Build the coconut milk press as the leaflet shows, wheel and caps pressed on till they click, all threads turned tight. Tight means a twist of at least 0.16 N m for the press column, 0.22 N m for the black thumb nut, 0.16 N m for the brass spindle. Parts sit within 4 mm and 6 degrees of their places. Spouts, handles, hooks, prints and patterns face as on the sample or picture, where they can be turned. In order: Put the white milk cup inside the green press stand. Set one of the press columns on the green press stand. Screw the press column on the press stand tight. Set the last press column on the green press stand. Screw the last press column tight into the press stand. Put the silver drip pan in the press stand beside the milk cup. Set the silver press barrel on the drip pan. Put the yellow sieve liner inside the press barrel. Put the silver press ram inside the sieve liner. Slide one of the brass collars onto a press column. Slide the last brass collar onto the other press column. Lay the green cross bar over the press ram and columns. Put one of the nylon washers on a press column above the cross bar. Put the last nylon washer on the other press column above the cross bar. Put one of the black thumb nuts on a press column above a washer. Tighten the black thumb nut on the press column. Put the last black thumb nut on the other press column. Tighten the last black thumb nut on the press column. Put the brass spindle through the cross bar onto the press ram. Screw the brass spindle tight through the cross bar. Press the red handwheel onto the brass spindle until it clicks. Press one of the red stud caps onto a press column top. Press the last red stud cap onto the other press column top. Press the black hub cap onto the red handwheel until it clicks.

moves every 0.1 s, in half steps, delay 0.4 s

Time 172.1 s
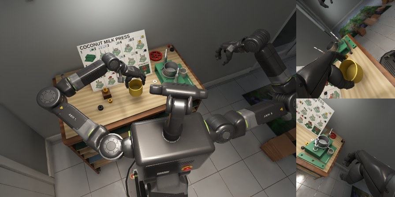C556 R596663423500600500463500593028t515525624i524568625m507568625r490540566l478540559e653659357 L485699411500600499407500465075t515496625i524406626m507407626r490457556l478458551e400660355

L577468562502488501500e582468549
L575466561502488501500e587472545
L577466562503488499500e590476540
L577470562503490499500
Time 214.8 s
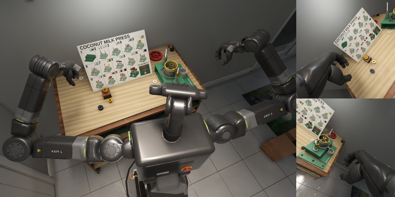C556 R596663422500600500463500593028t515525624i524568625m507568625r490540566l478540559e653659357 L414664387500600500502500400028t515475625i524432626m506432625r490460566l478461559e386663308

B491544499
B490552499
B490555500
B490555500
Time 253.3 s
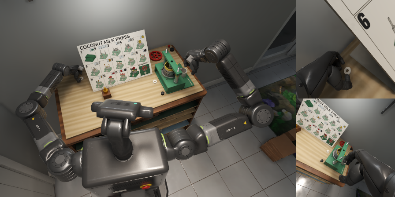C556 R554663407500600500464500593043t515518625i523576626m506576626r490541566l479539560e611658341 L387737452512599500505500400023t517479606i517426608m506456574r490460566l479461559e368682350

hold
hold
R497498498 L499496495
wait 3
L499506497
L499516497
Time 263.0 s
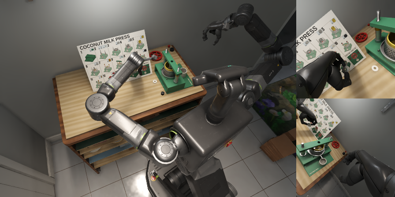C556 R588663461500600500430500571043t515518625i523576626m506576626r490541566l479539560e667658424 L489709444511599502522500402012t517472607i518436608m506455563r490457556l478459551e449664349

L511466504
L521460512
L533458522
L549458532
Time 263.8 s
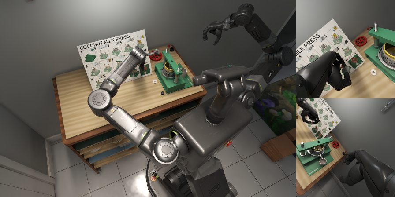C556 R588663461500600500429500571043t515518625i523576626m506576626r490541566l479539560e667658424 L495699448512599502522500403012t517472607i518436608m506455563r490457556l478459551e455659356

L579472552
L577468551503500499500
L567478545t499495496
L554486535
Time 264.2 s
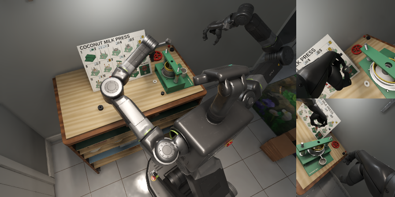C556 R588663461500600500429500571043t515518625i523576626m506576626r490541566l479539560e667658424 L508692458512599502522499402012t517472607i518436608m506455563r490457556l478459551e465654366

L533498520
L515504509
hold
L499500497
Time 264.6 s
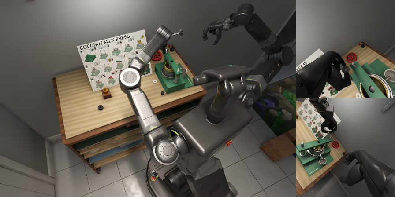C556 R588663461500600500429500571043t515518625i523576626m506576626r490541566l479539560e667658424 L525687469512599502522499402012t517472607i517436608m506455563r490457556l478459551e483652376

hold
hold
hold
hold
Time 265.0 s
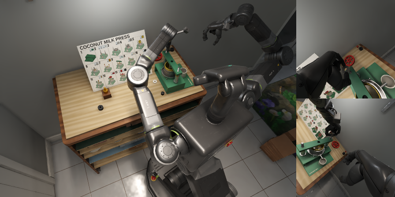C556 R588663461500600500429500571043t515518625i523576626m506576626r490541566l479539560e667658424 L530687472512599503522500402012t516472606i517435609m506455563r490457556l478459551e489653379

hold
hold
L499502497503500499500
L502508497504500498500
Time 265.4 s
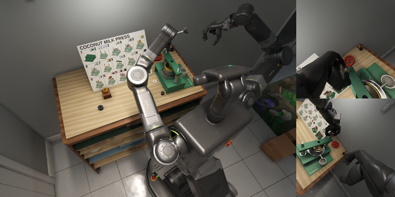C556 R588663461500600500429500571043t515518625i523576626m506576626r490541566l479539560e667658424 L530687472512599503522500402012t516472606i517435609m506455563r490457556l478459551e489653379

L500510496e497498498
L499506497e501496498
L499504497e503502502
L499504497t501496498
hold
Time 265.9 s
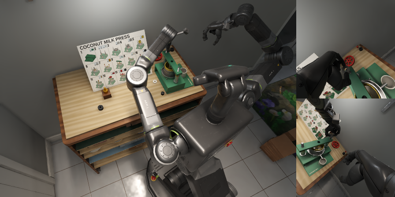C556 R588663461500600500429500571043t515518625i523576626m506576626r490541566l479539560e667658424 L530689472513599504522501402012t516472606i517435609m506455563r490457556l478459551e488653379

hold
hold
hold
hold
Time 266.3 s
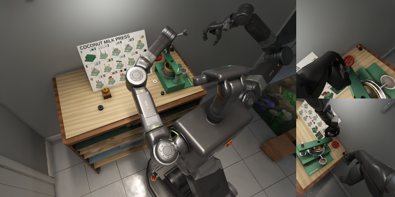C556 R588663461500600500429500571043t515518625i523576626m506576626r490541566l479539560e667658424 L530690472513599504522501402012t517472606i517435609m506455563r490457556l478459551e487654379

L499506497
L500516496
L500522496
L499522497
L499518497
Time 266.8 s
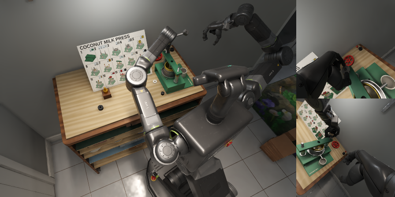C556 R588663461500600500429500571043t515518625i523576626m506576626r490541566l479539560e667658424 L530691472513599504522501402012t517472607i517435609m506455563r490457556l478459551e487654379

L499512497
L499506497
L499504497
hold
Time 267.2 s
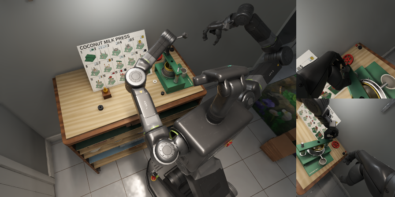C556 R588663461500600500429500571043t515518625i523576626m506576626r490541566l479539560e667658424 L530696472513599504522501403012t517472607i517435609m506455563r490457556l478459551e486657379

hold
hold
hold
hold
L500500496t500498499i501504499
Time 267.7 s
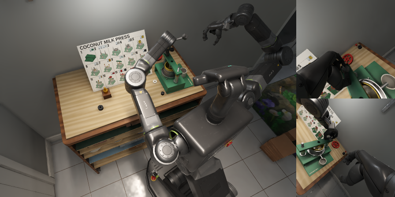C556 R588663461500600500429500571043t515518625i523576626m506576626r490541566l479539560e667658424 L530697472513599504522501403012t517472607i517435608m506455563r490457556l478459551e486657379

Lt499500500i500501500
Lt500501500i500499500
Lt500502500i500498500
Lt500503500i500497500
L499496497t500504500i500497500
L499490497t500507501i499493499m500501504r500502504l500500502
L499480497t500505500i499495499m500502507l500501503
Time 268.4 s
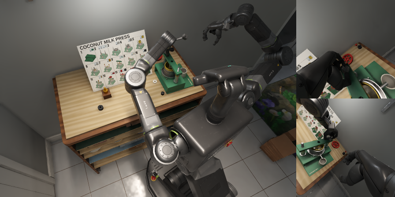C556 R588663461500600500429500571043t515518625i523576626m506576626r490541566l479539560e667658424 L530697472513599504522501402014t517473606i517434608m506455563r490457556l478459551e486657379

L499464497t499501500m500502507r500502507l501502506
L499454497t500499499i499500500m500501507r500501505
L499460497i500501500m500500505r500500504l500500503
L500474496t500499500r500500502l500500502
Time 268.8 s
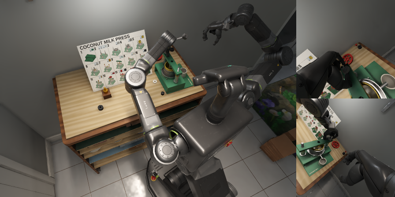C556 R588663461500600500429500571043t515518625i523576626m506576626r490541566l479539560e667658424 L530695472513599504522501403022t517479607i517428608m506456566r490459558l478459553e486657379

L499484497r500500502l500500502
Lm500500501r500500502
hold
Lr500500501l500500501
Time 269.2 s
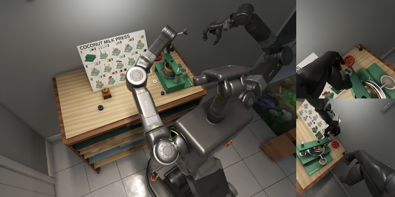C556 R588663461500600500429500571043t515518625i523576626m506576626r490541566l479539560e667658424 L530688472513599504522501402021t517478606i517428608m506457573r490459564l478460557e488653379

L499498495t500502500i500498500
L495494492
L488492488
L475504476e466496482
L461520460500502500500
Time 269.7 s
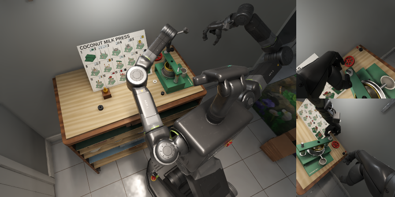C556 R588663461500600500429500571043t515518625i523576626m506576626r490541566l479539560e667658424 L530687472513599504522501402020t517477607i517428608m506457574r490459566l478461559e488653379

L445536448500506500500
L437548441500508500500
L438556440500508500500
L444558445499510502500e436526455
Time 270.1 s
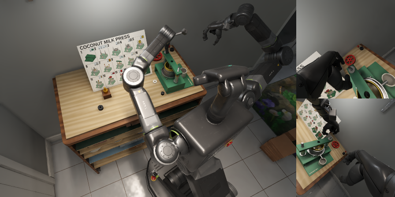C556 R588663461500600500429500571043t515518625i523576626m506576626r490541566l479539560e667658424 L525689468513599504522502402023t517479607i517427608m506457574r490460566l478461560e480653375

L457558455497508501500
L470554468498506499500
L484558481498506499500
L496566488499508502500
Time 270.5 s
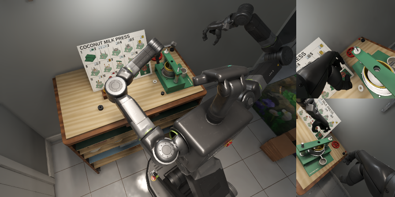C556 R588663461500600500429500571043t515518625i523576626m506576626r490541566l479539560e667658424 L513699457513599504517502401023t517479607i517427608m506457574r490460566l478461560e467658368

L510580487499508502500
L520588482500508500500e501544503
L526584480500506500500e504540505
L523572481e503536502
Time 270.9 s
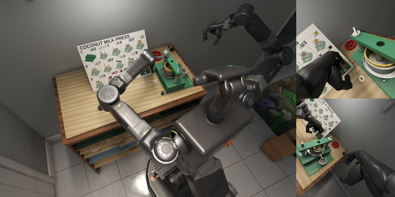C556 R588663461500600500429500571043t515518625i523576626m506576626r490541566l479539560e667658424 L508714451512599502510501401023t517479607i517426608m506457574r490460566l478461560e458667361

L515554486500502500500
L507532492
L502512497
L499502497
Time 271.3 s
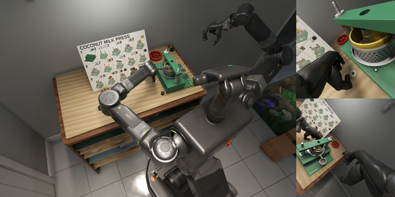C556 R588663461500600500429500571043t515518625i523576626m506576626r490541566l479539560e667658424 L513732448512599501506500400023t517479607i517426608m506457574r490460566l478461560e458676361

hold
hold
hold
L498506499
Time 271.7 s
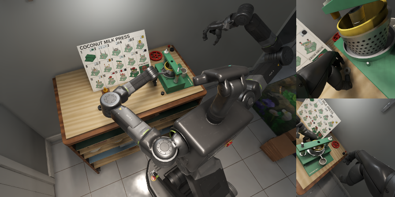C556 R588663461500600500429500571043t515518625i523576626m506576626r490541566l479539560e667658424 L514737447512599501506500400023t517479607i517426608m506457574r490460566l478461560e458679361

L498514499
L499518497
L499516497
L499510497
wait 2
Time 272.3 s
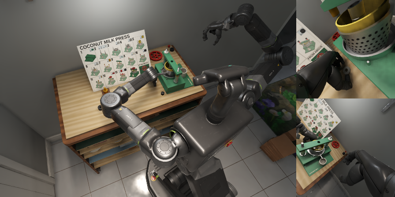C556 R588663461500600500429500571043t515518625i523576626m506576626r490541566l479539560e667658424 L513739447512599501506500400023t517479607i517426608m506457574r490460566l478461560e458680361

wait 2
L499502497t500495500i500505500
L500504496
L500506496
Lt501497500i501505500
hold
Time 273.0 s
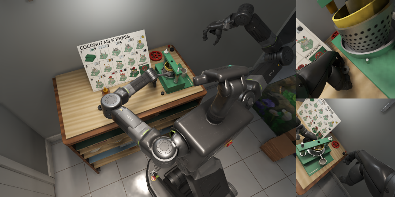C556 R588663461500600500429500571043t515518625i523576626m506576626r490541566l479539560e667658424 L513741447512599501506500400023t517479606i517427607m506457574r490460566l478461560e459681361

Lt501498501i501505501
Lt500497501i500504501
Li500504501
Lt500497500i500505500
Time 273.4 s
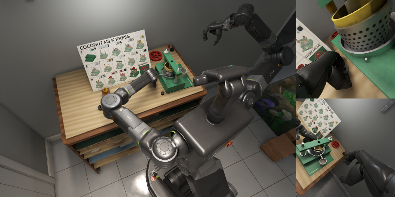C556 R588663461500600500429500571043t515518625i523576626m506576626r490541566l479539560e667658424 L514741447512599501506500400016t516476606i517433607m506457574r490460566l478461560e459681361

Lt500499500i500502499
L499504497t501497499i501504498m500500498r500500498l501500498
L499500497t501495498i501506497m500500497r500500497
L499488497m500500497l501500497
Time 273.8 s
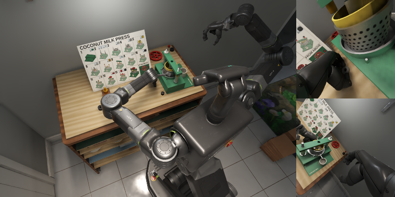C556 R588663461500600500429500571043t515518625i523576626m506576626r490541566l479539560e667658424 L514741447512599501506501400013t517474606i518436608m506457574r490460566l478461560e459681361

L497472498m500500497r500500497
L487448495t499496498m500500497r500500497l500500498
L481430489m500500497l500500498e486456489
L480424486m500500497r500500497l500500498
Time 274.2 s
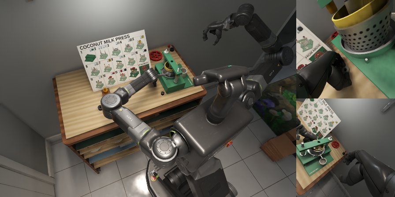C556 R588663461500600500429500571043t515518625i523576626m506576626r490541566l479539560e667658424 L514741447512599501506500400011t518473607i518436608m506457572r490460564l479460558e459681361

L486432485
L502434485m500500497r500499497l500499498
L517434483498500499500
L536428482m500500497r500499498l500499498e511458509
